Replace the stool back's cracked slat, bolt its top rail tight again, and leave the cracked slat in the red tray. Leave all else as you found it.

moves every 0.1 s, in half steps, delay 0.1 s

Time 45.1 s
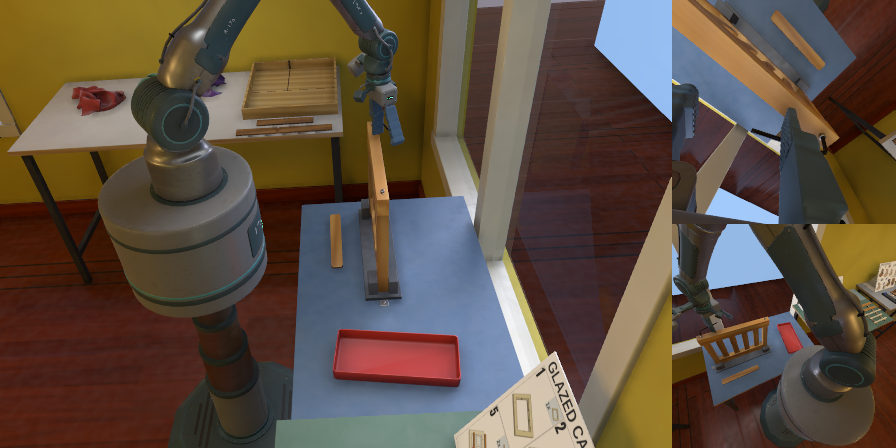C539 R520693580499600500458499591090e469558542

R533496581500526497500
R500496588501528498500
R468496584501528498500
R438496568501526498500
R415498545501526498500
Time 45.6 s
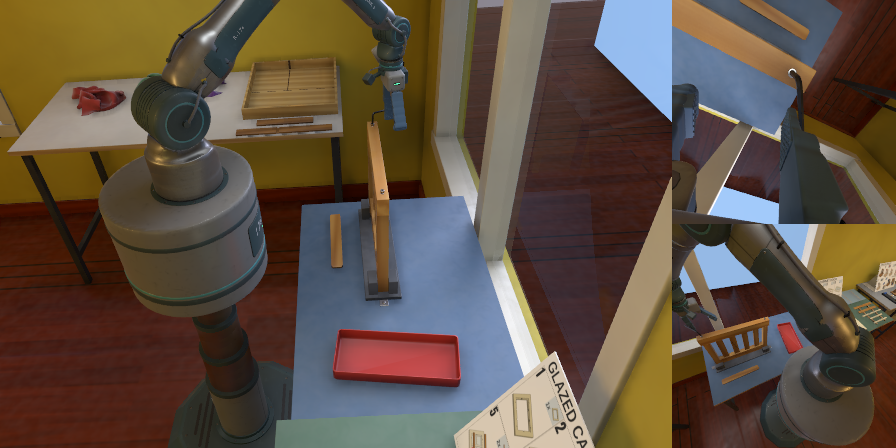C539 R526693601499600499483501599090e470568552

R406498511503526500500
R407496479503526500500
R422496448503526500500
R441498432500524500500
R468498450499516502500
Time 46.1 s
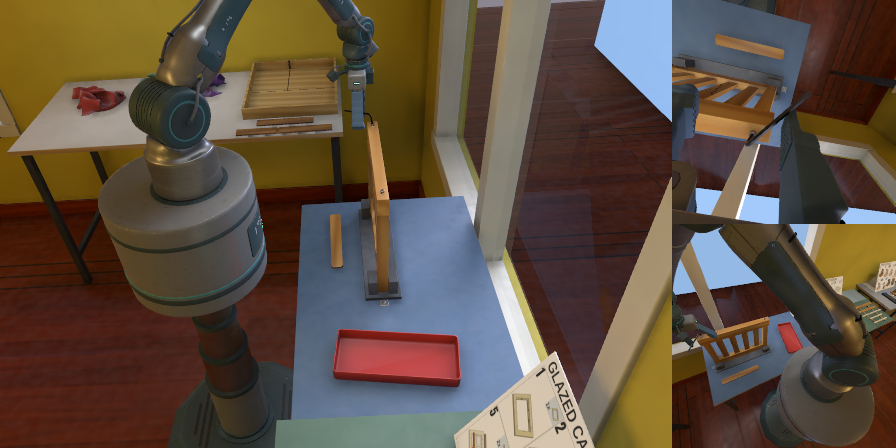C539 R504693602501600500509500600090e459558553

R489498481
hold
hold
R497496490500502500500
R504496455500512500500
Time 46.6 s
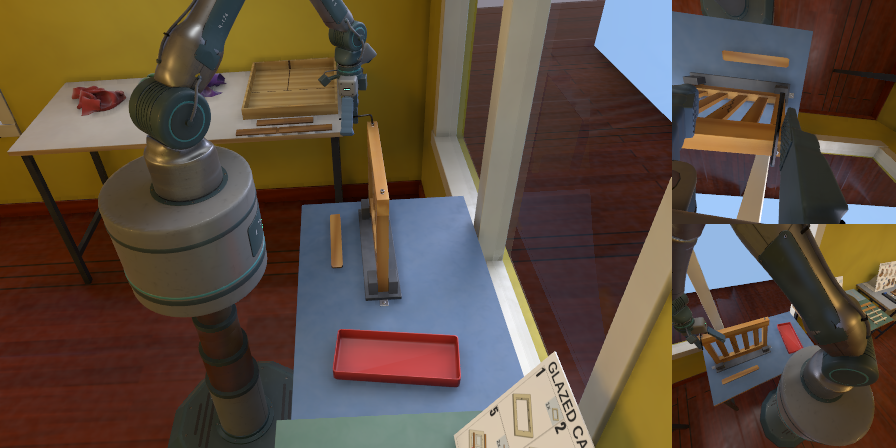C539 R500693596500600500516500599090e458555551

R515496421500522500500
R541496418500526500500
R563498435500526500500
R580498468500528500500
R587498499500528500500
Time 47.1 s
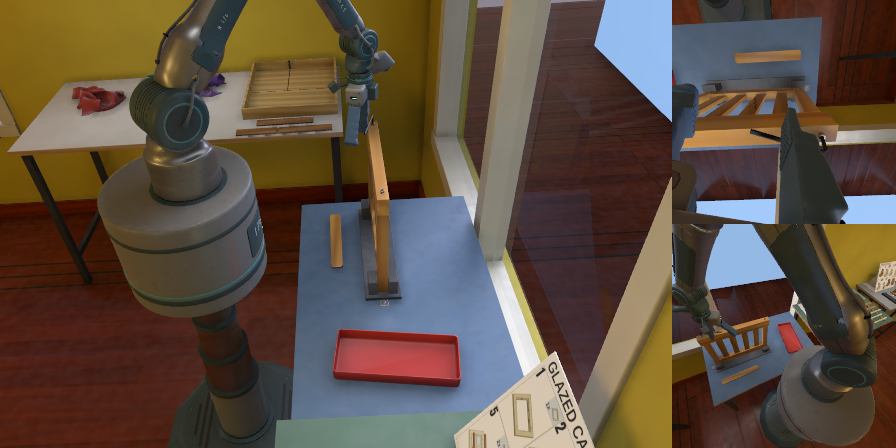C539 R508693580500600500534500594090e463553542

R581496532498526499500
R565496557498526499500
R535496580500528497500
R506496590502528497500
R473496588502526497500
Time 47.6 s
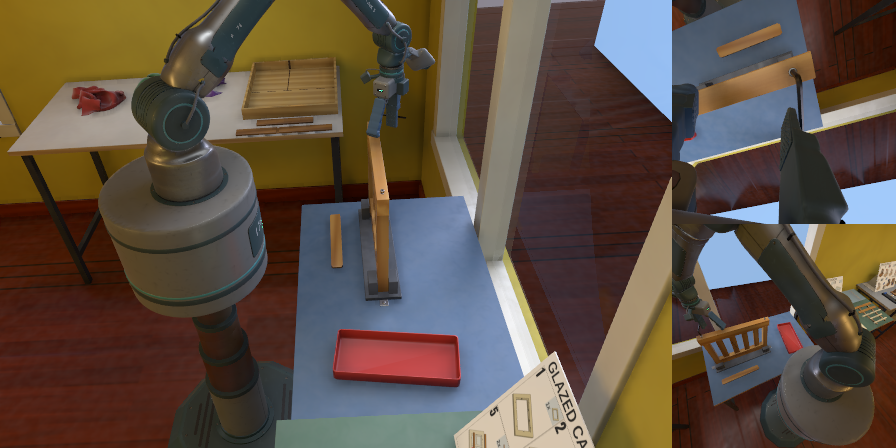C539 R527693591499600499557501582090e471565547

R446498574501526498500
R419496549501526498500
R406496521503528500500
R408496485503528500500
R419498455502526501500
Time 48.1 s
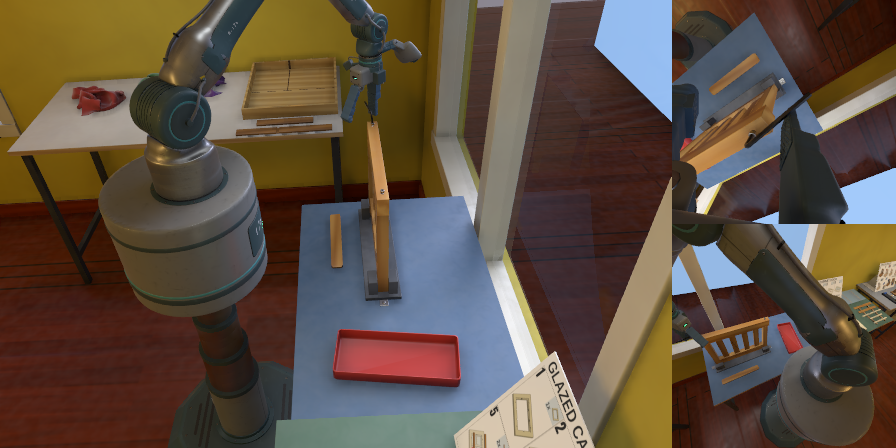C539 R512693608500600500577500564090e463564556

R441498429500526503500
R466498413499526502500
R502498408499526502500
R533498414499528502500
R561498433499528502500
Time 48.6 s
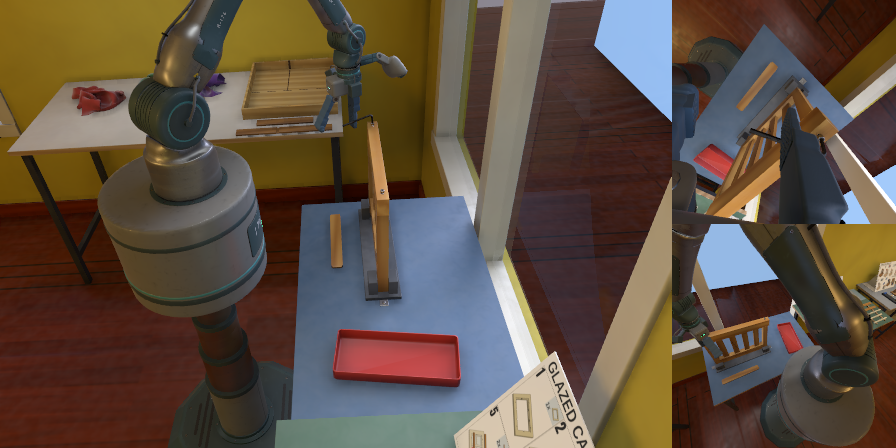C539 R500693589500600500590500543090e458553547

R579498460500526500500
R588496494498526499500
R586496526498528499500
R569496555498528499500
R544498577500526500500
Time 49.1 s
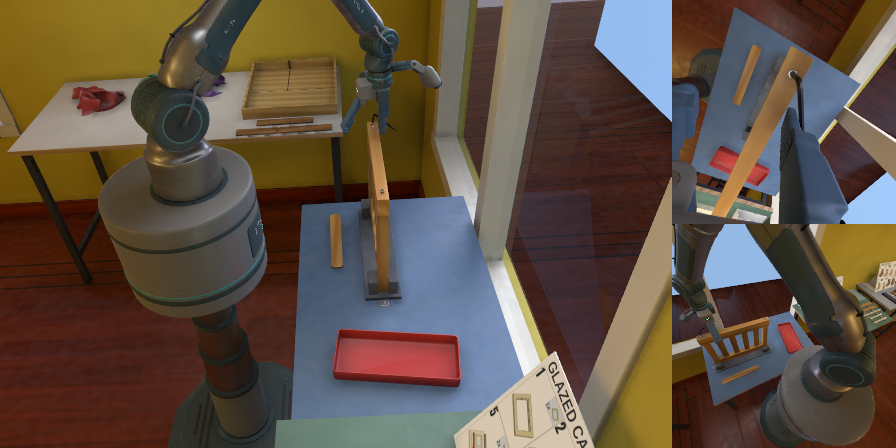C539 R521693583499600500598501518090e469559543

R512496590501526498500
R482496589500528497500
R449496577500526497500
R425496556501524498500
R410496522503516500500
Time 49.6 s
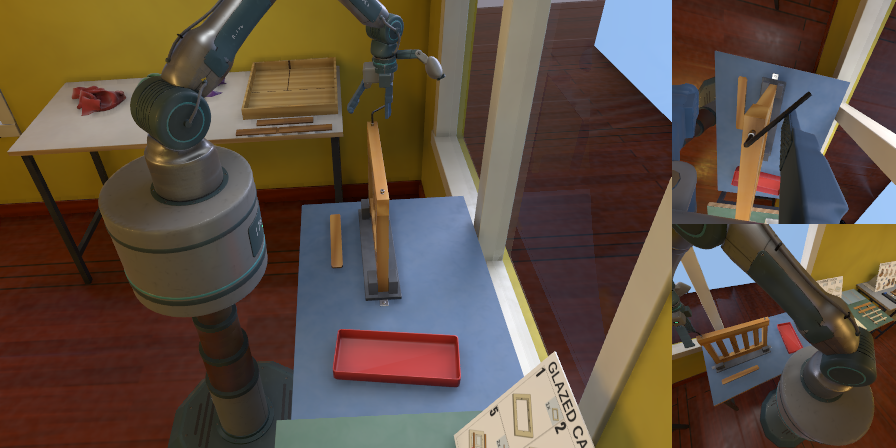C539 R522693606500600499600500492090e468568555

R408496492
R418498459
R436498433
R466498413
R493498407
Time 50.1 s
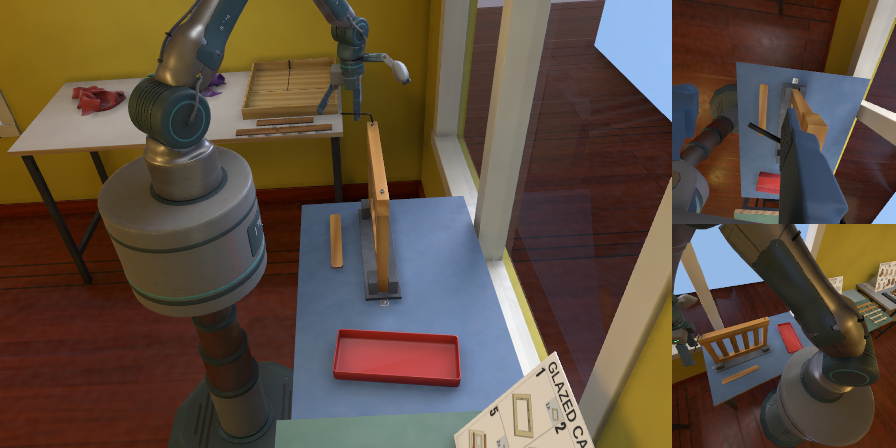C539 R500693601500600500599500485090e458557553

R518498418
R532496439
R533498460
R528492476498500499460
R513466490504500498460
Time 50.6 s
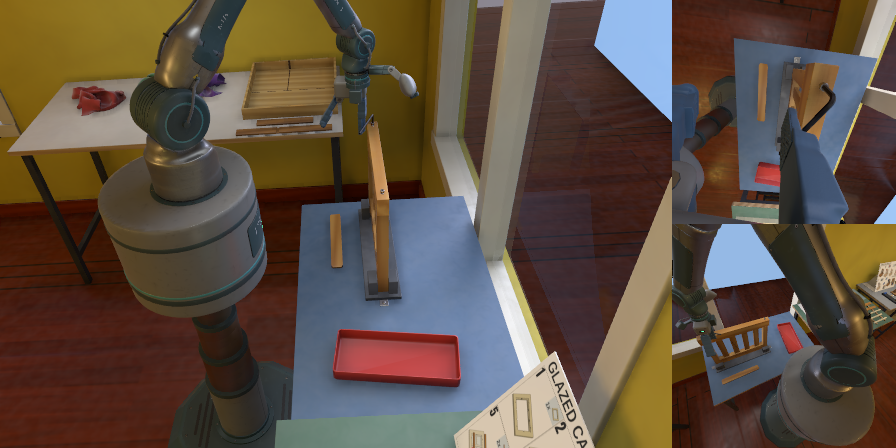C539 R505693583499600501599501485090e461553544

R500440503510500497460
R516446522512500497460
R538468542514500498476
R547490547513500500500
R538496536510500497500
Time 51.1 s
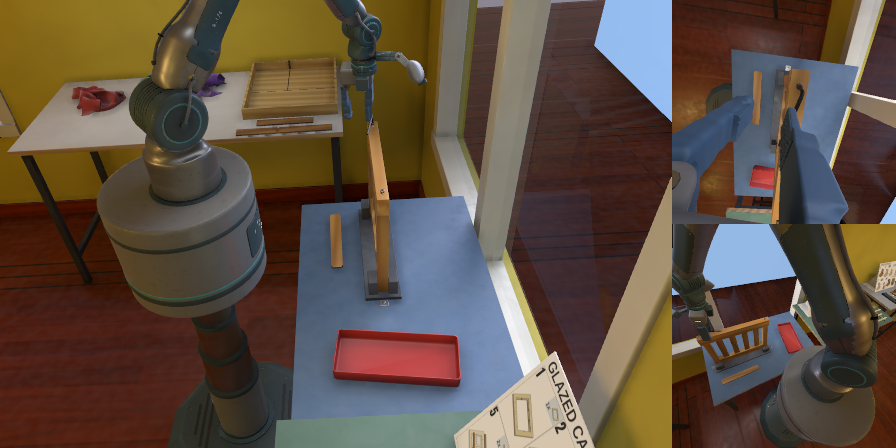C539 R511683587501600509599500485027e460549539

R518496519
hold
hold
hold
R495518496502506504500
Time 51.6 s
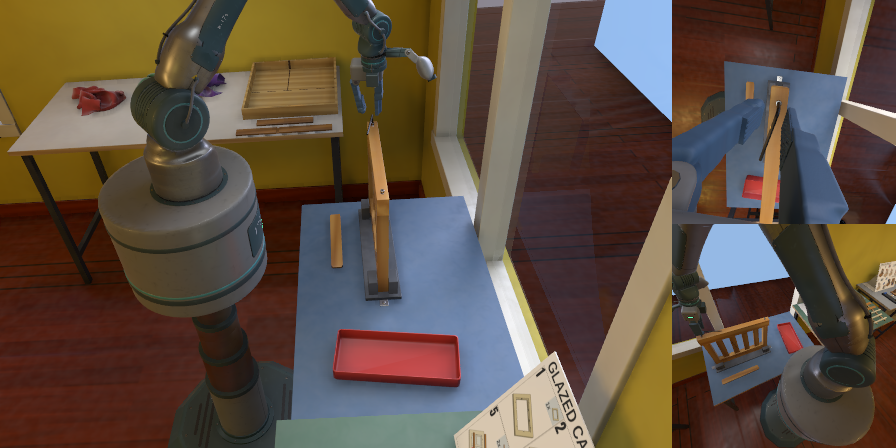C539 R516683592502599513599500485026e462552541

R492536497502510507500
R494540498501508506500
R493530500
R491514498
R490502497500500500500
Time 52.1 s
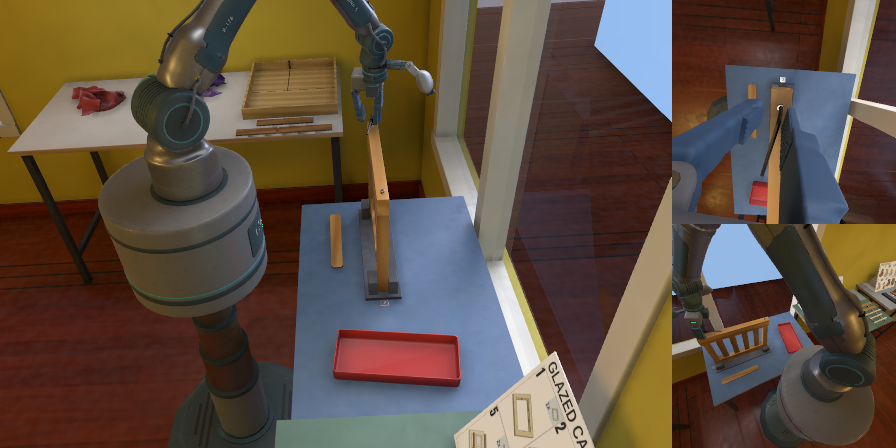C539 R515691592499599514598504479026e465556543

hold
hold
R498496499500500500474
hold
hold
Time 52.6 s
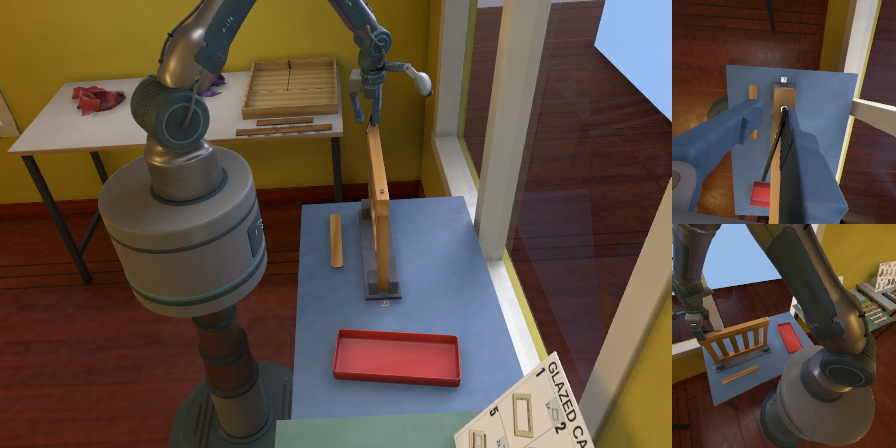C539 R514692592499599514598504479026e465556543

hold
R497498498
hold
hold
hold
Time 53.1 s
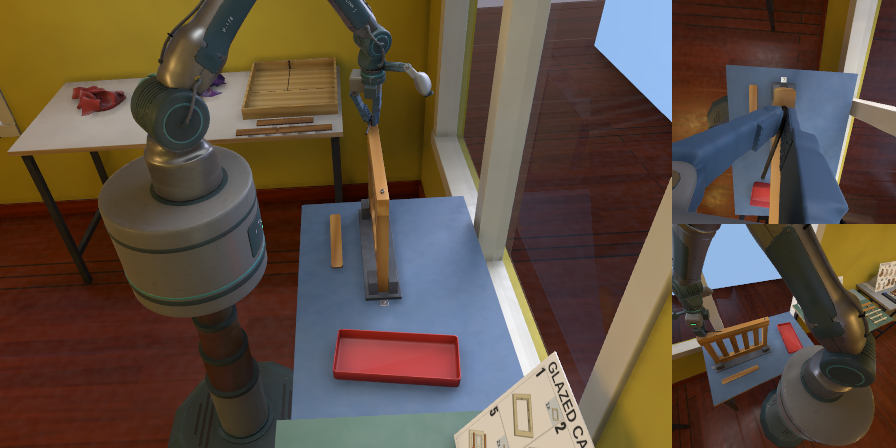C539 R514692592499599514598504479004e465556543

R498496499486482499500
R500494500472458496500
R503496502479430494500
R503496502495410496500
R503496502501402498500
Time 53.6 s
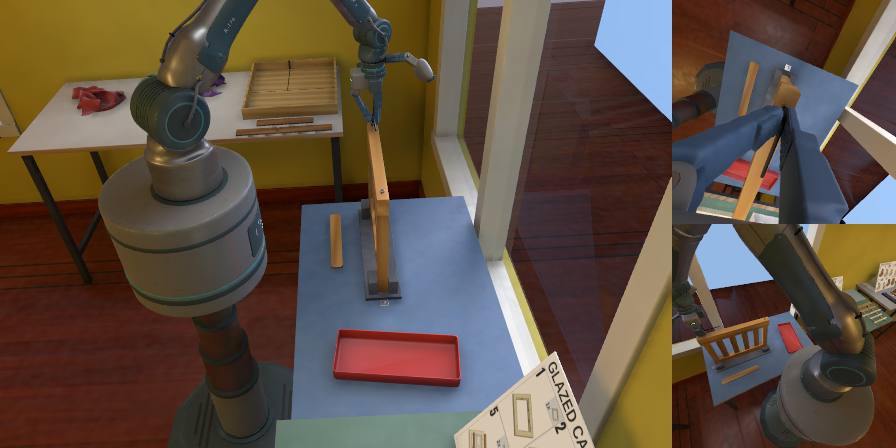C539 R515691593500600499598501518004e465559548

R502496504500400500500
R502496504500400500500
R501496506500400500500
R498496506500400500500
R498496506500398500500
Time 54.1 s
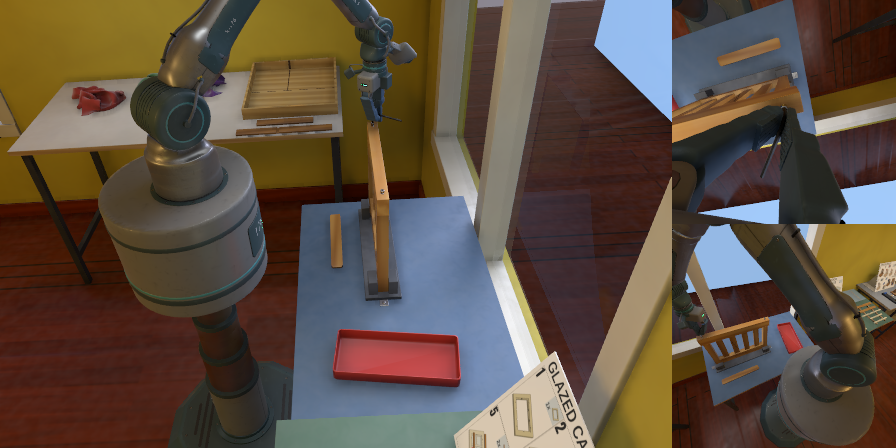C539 R517691594500600499543501590004e465560549

R496496505502398501500
R495496504502400501500
R495496504500400500500
R492496504500400500500
R492498504497400500500
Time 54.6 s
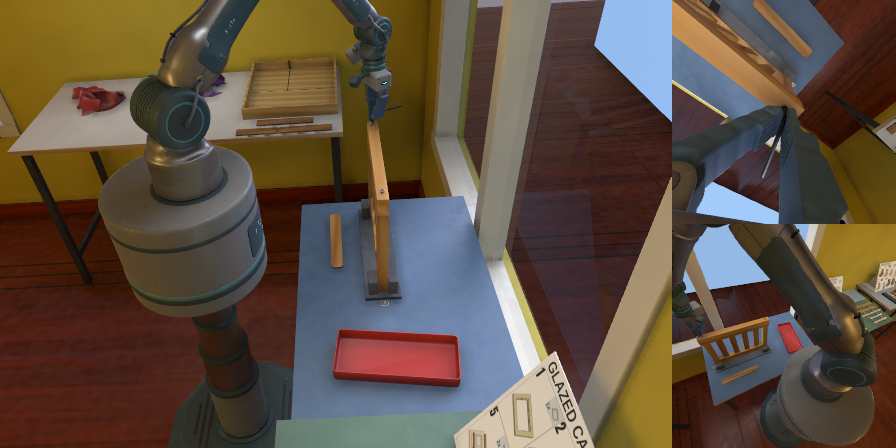C539 R516691596500600500450500587004e465560549

R492496501497400500500
R492494501500404500500
R491490498500410500500
R492486497500424500500
R494484498500440500500
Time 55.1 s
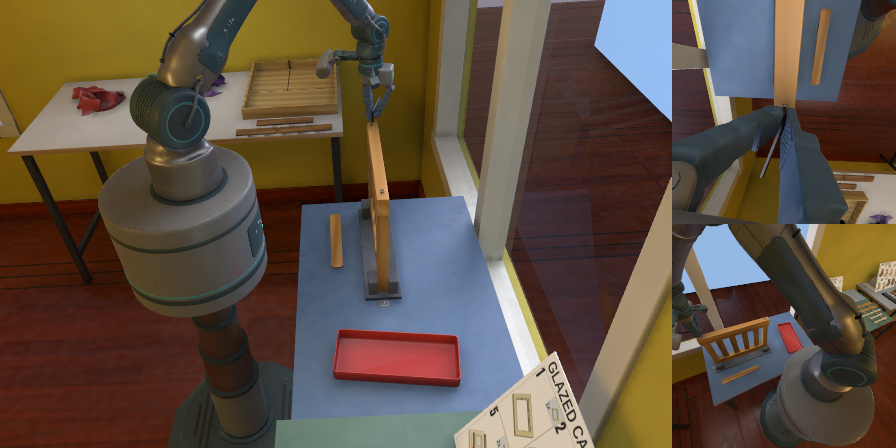C539 R514690597500600500401500515004e464559550

R497484498498460499500
R497484498498478499500
R497488498500490500500
hold
hold
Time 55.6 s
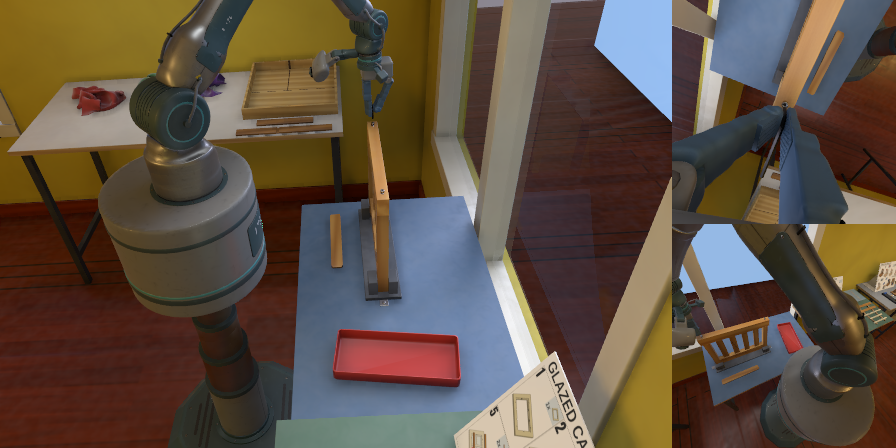C539 R514687597500600500401500488004e462557549

R497498498500500500500
R493498500500504500500
R475496509501524498500
R457498520501550498500
R444516527503570500500
R441538528502582501500
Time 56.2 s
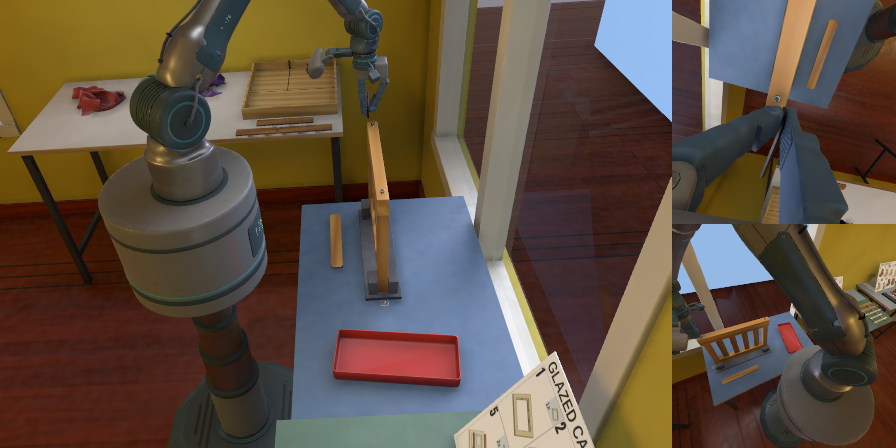C539 R509687599501600500400501507004e460556550

R446556524500588503500
R449568521500588503500
R451576521502588501500
R453580519500590500500
R455582519499590502500
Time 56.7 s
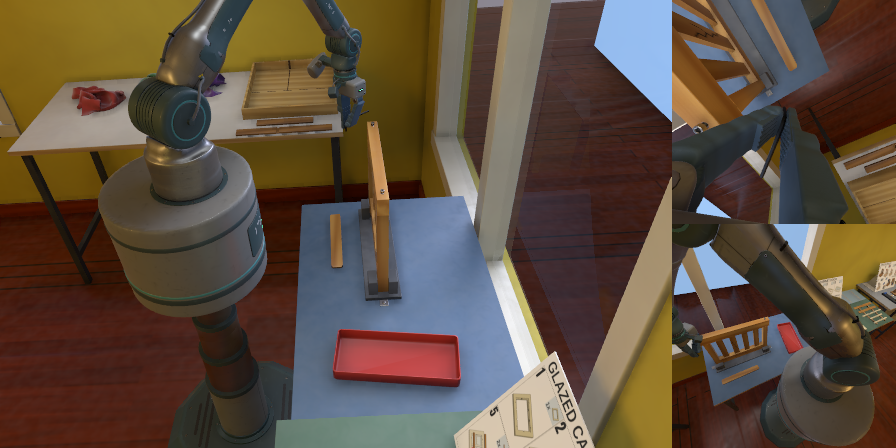C539 R495704606499600498437501578004e458564560

R457584520499590502500
R457586520498590499500
R455586519500588497500
R455586519500588497500
R455586519500590497500
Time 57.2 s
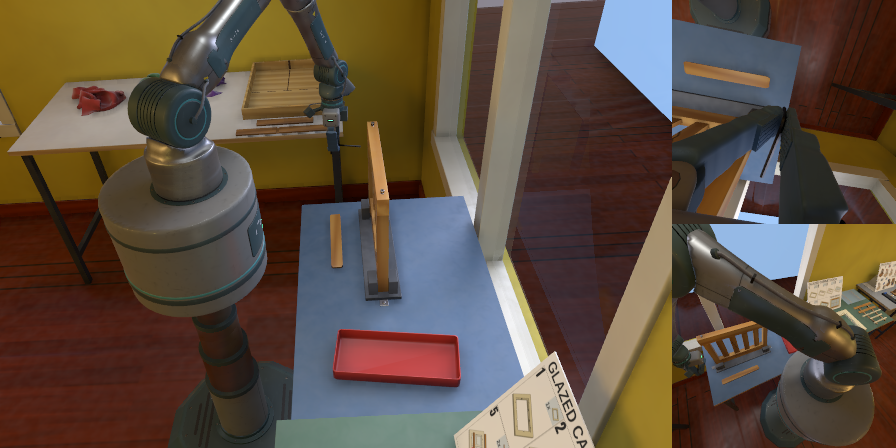C539 R484728612497600497517504598004e458581573

R457586520501590496500
R458586518501588496500
R457584520501588496500
R457586520502588497500
R461586518505582496500
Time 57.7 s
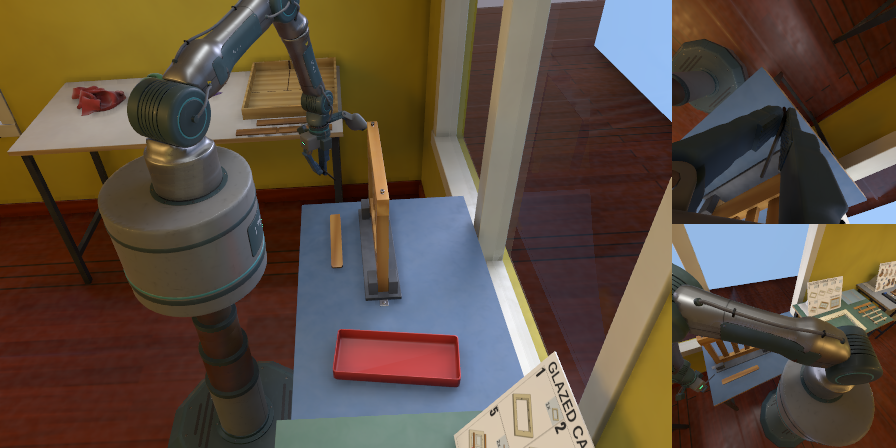C539 R472752617498600497585503552004e455600584

R465582516504572498500
R477572510504546498500
R490558503501518498500
R498530499
hold
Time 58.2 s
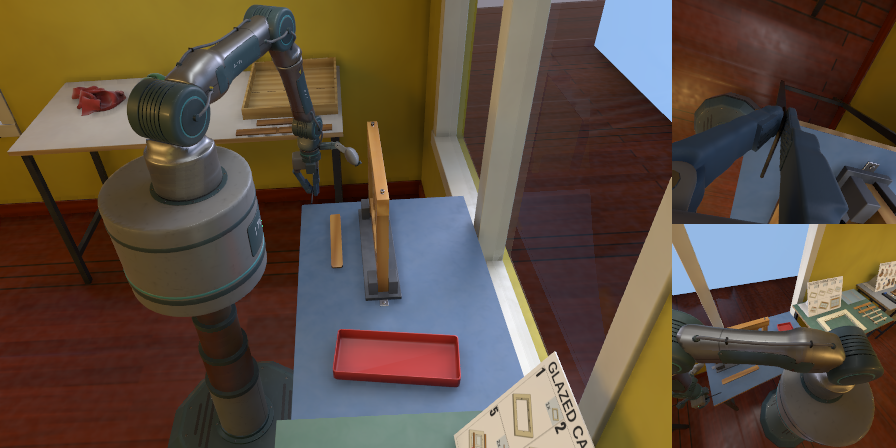C539 R465773621500600500600500502004e451620589

R498496499
R497498498500502500500
hold
hold
R500496497
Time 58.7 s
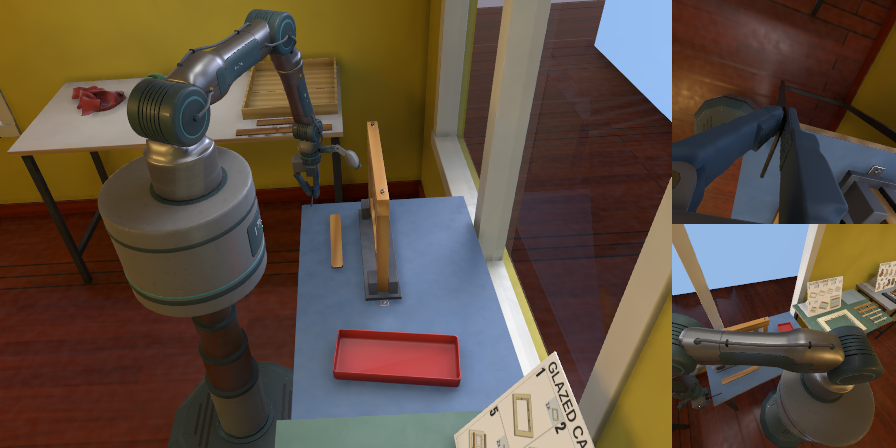C539 R465775621500600500600500501004e451621589

hold
hold
R501494498
hold
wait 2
R495522496
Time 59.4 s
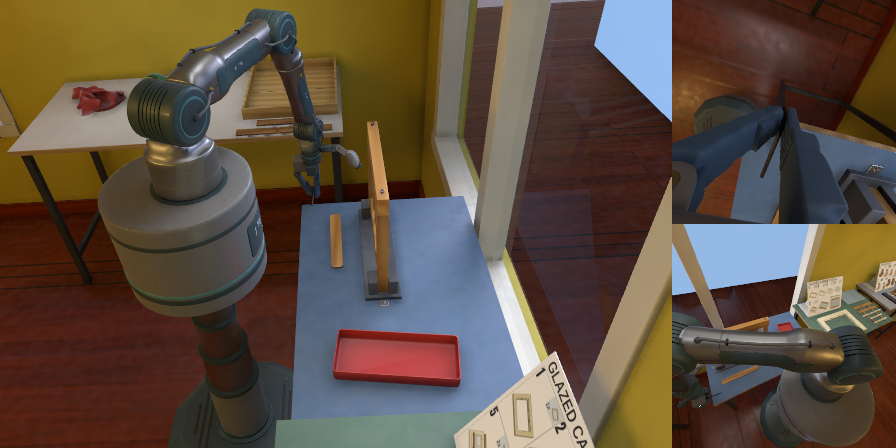C539 R466774621500600500600500501004e451621589

R495546496501498498500
R495550496
R498536499
R498518499
hold
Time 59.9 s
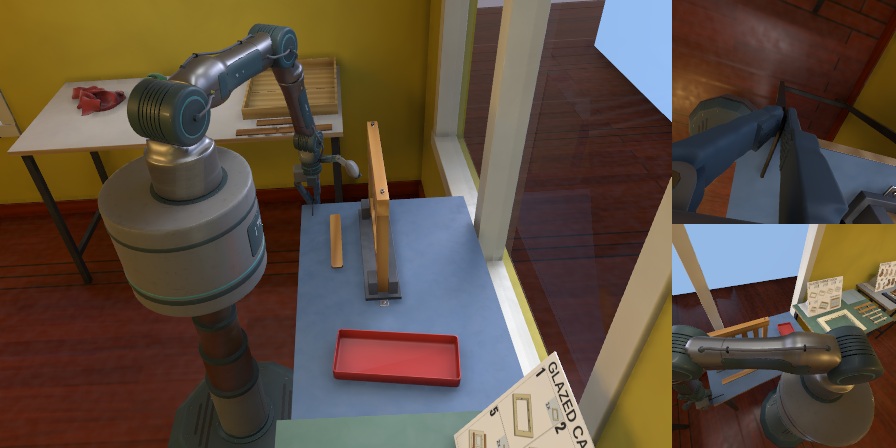C539 R465785620500600500600500502004e451630589

hold
R498498496
R498498496500500500514
hold
hold
hold
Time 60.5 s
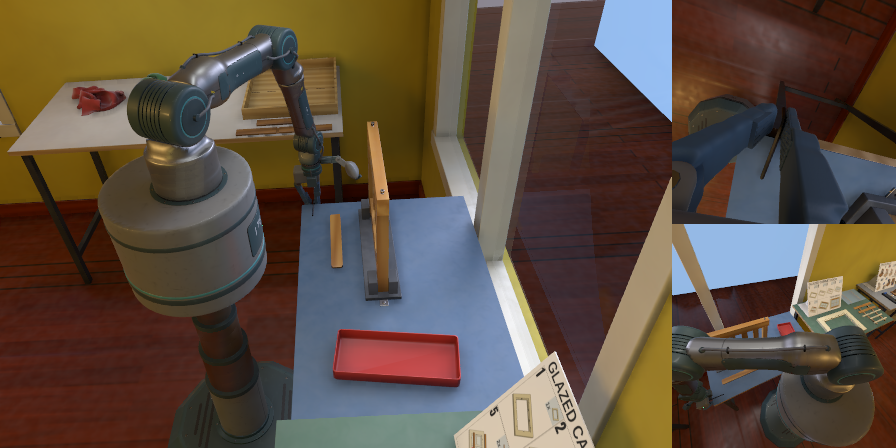C539 R465785620500600500600500502019e451631589

hold
R500496500
R503492500
R504464498
R504428498
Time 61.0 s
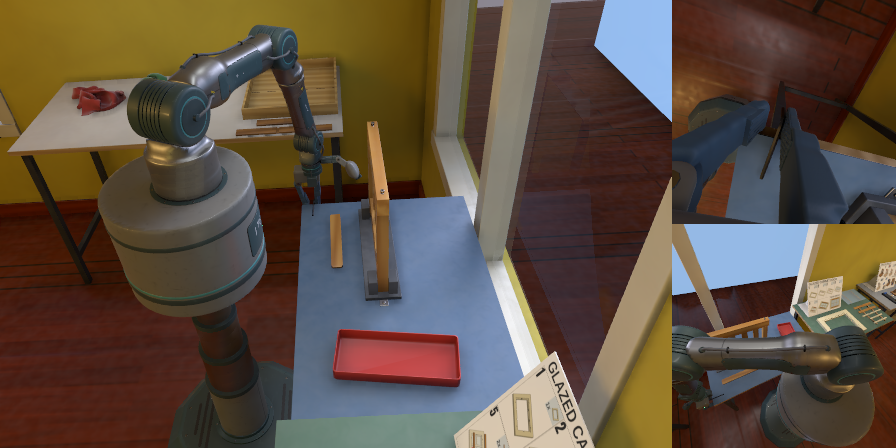C539 R465785620500600500600500502020e451631589

R509398502500496500500
R514384501500494500500
R520378503503492500500
R524376505503488500500
R526376505501488498500
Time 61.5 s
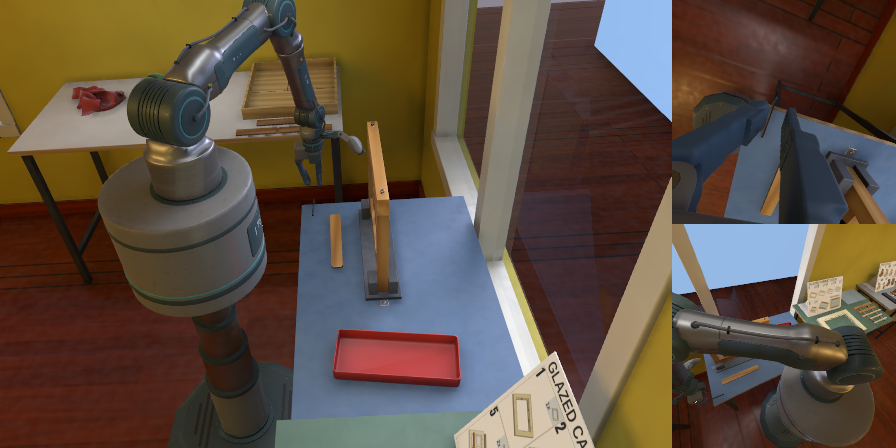C539 R469759621500600502600499506020e452606587

R527378501502488497526
R530380490502490497500
R536384480502492497500
R542390464501494498500
R545396451500496500500
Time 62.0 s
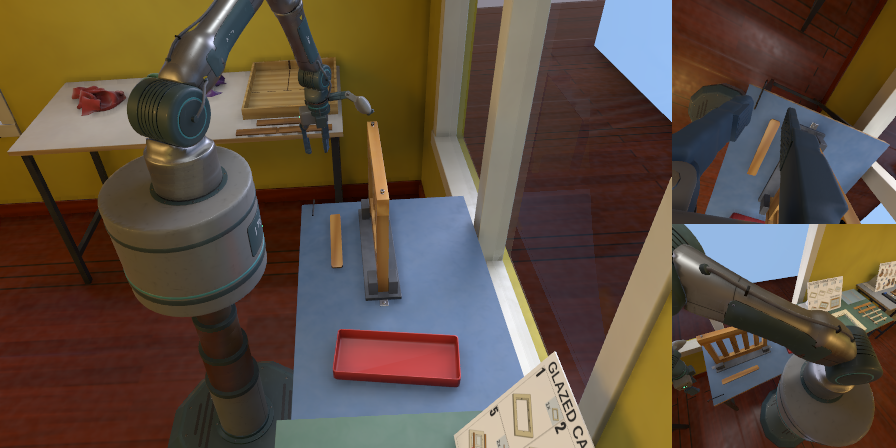C539 R477727620503600505599497516046e453579576

R550406438498498499500
R553416425
R555428416497504500500
R557434410497506500500
R558438408497506500500
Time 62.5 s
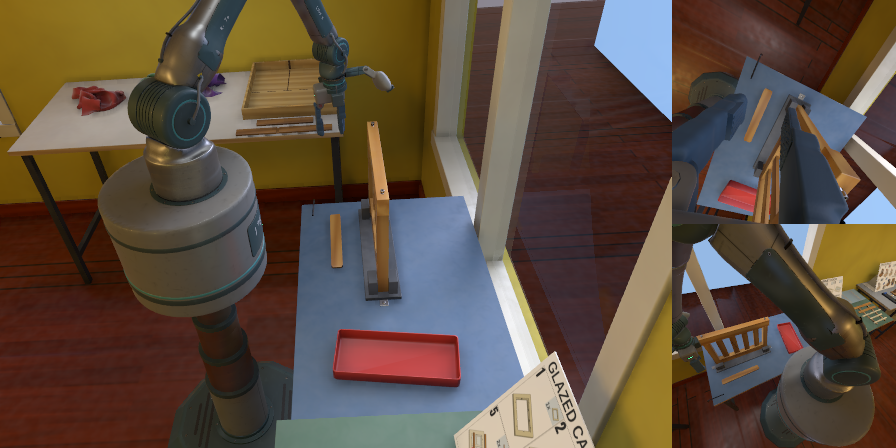C539 R491703603503600505598496517046e456560557

R556440407497508498500
R556444404497508498500
R557446403498508499500
R558456398497510500500
R558470395496510502500
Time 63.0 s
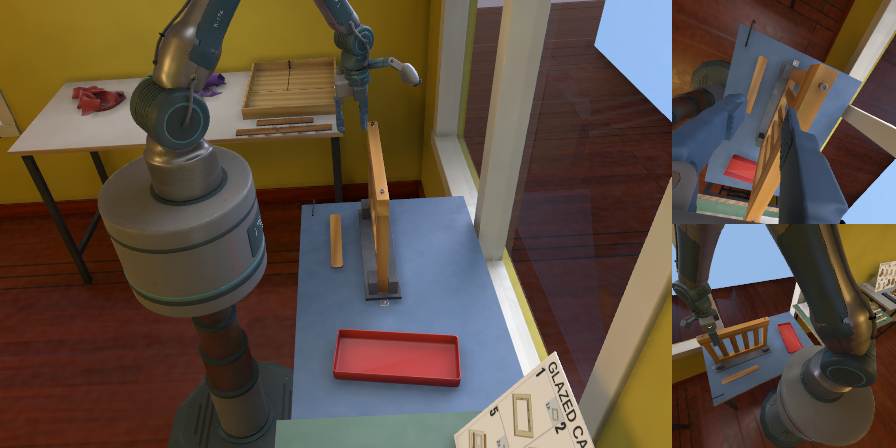C539 R507688578504600504599496511046e459548538

R552504399495510504500
R542540409494510505500
R525572438
R509586469497502500500
R499578489
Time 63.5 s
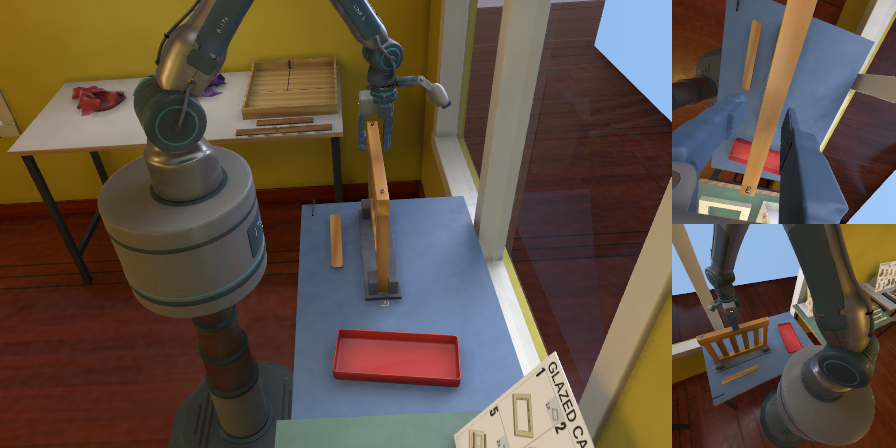C539 R520693555500600501600500503046e469551528

R495558496
R491530498
R490508497500502500460
R492498497500502500460
R497496498500500500460
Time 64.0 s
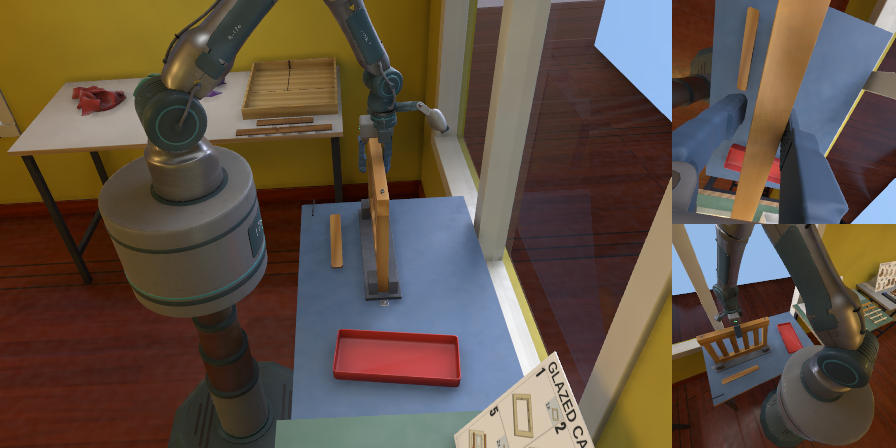C539 R519706554500600500600500502046e476559531

R498498499500500500470
hold
hold
hold
hold
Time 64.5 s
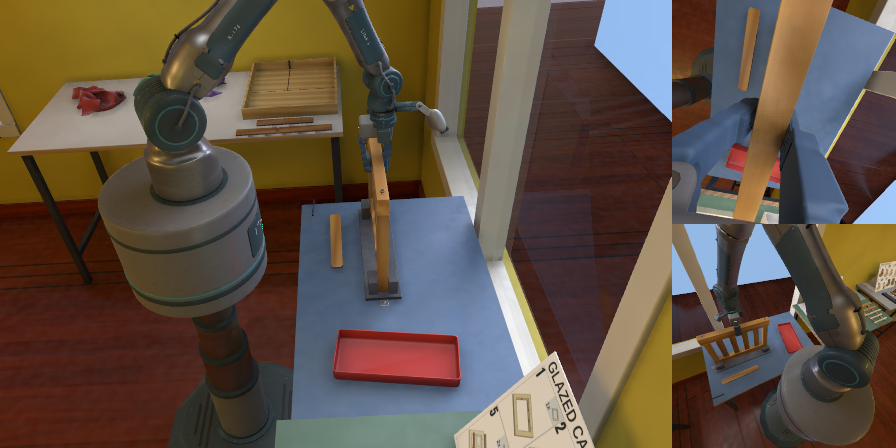C539 R519706554499600500600501502030e476559531

R498494499
R498490499
R497486498
R497484498
R497480498
